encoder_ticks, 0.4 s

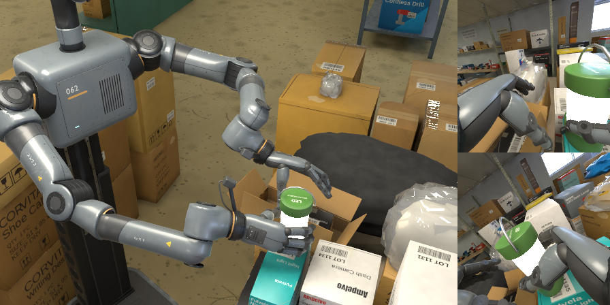R joints 53 13 -21 48 -99 33 -157, 763 80 1266, 7 92 -38, 100 -8 0, 64, tips 17 5 124, 27 85 125, 6 86 125, -16 87 121. L joints 60 51 -47 93 -160 78 -75, 726 164 1261, 56 -17 -81, -62 -74 -27, 96, tips 17 13 122, 29 -106 123, 6 -107 125, -18 -107 121. Torso joints 879. Camera 1165 -585 2030, -54 59 -60, 73 68 1
2656,2201,1810,2592,921,2429,262,64,17,5,124,27,85,125,6,86,125,-16,87,121,2726,2630,1519,3107,233,2931,1195,96,17,13,122,29,-106,123,6,-107,125,-18,-107,121,879

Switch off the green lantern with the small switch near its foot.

2656,2201,1810,2592,921,2429,261,52,16,10,124,27,77,125,6,78,125,-16,88,121,2768,2619,1468,3066,253,2939,1217,96,17,13,122,29,-106,123,6,-107,125,-18,-107,121,880
